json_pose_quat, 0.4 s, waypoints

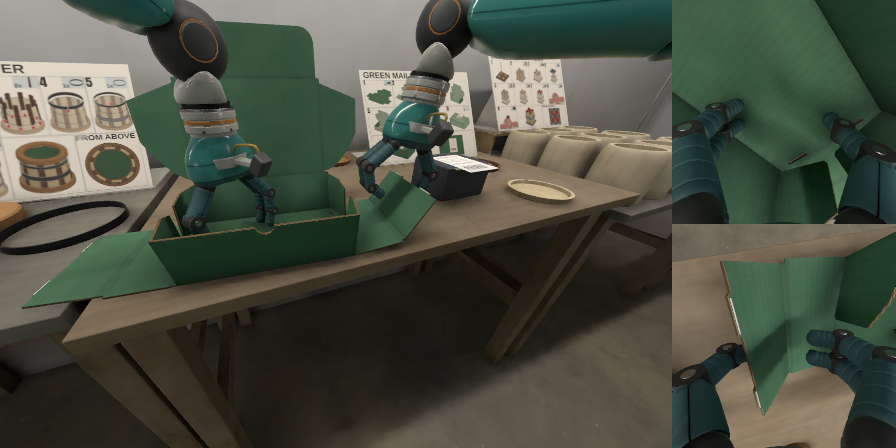R 514 -211 831, 0 19 -98, 3 98 19, 43, tips 0 -31 130, 12 29 130, -12 29 130. L 522 45 799, 1 -1 -100, -70 71 -1, 86, tips 0 52 146, 12 -51 147, -12 -51 146. Base. Head -15 31. Camera 189 -24 993, 83 -22 -51, -26 -97 0
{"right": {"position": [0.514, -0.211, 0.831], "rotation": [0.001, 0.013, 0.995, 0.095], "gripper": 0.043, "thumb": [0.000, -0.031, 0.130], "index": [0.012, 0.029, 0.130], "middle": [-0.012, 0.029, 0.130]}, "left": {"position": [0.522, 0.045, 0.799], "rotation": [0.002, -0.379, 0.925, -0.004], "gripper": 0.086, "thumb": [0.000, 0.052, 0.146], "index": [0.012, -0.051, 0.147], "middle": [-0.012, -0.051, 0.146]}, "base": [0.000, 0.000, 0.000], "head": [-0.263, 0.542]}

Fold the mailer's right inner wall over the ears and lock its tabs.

{"right": {"position": [0.516, -0.158, 0.877], "rotation": [0.001, 0.014, 0.998, 0.069], "gripper": 0.041, "thumb": [0.000, -0.029, 0.129]}, "left": {"position": [0.520, 0.047, 0.789], "rotation": [0.001, -0.378, 0.926, -0.003], "gripper": 0.071, "thumb": [0.000, 0.047, 0.147], "index": [0.012, -0.050, 0.147]}, "head": [-0.261, 0.542]}
